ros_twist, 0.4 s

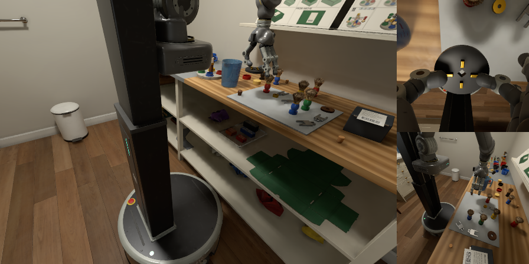R 503 13 1007, 0 0 -100, 4 -100 0, 43, tips 0 -36 158, 30 96 175, 0 31 160, -30 97 175. Base. Camera -251 -608 1226, 47 69 -55, 84 -55 3

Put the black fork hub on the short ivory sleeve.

twist: {linear: {x: 0.030, y: 0.257, z: 0.059}, angular: {x: 0.00, y: 0.00, z: 0.49}}
gripper: {position: 0.028}
thumb: {thumb_x: 0.000, thumb_y: 0.000, thumb_z: 0.000}
index: {index_x: 0.000, index_y: 0.000, index_z: 0.000}
middle: {middle_x: 0.000, middle_y: 0.000, middle_z: 0.000}
ring: {ring_x: 0.000, ring_y: 0.000, ring_z: 0.000}
cmd_vel: {linear: {x: 0.000, y: 0.000}, angular: {z: 0.000}}
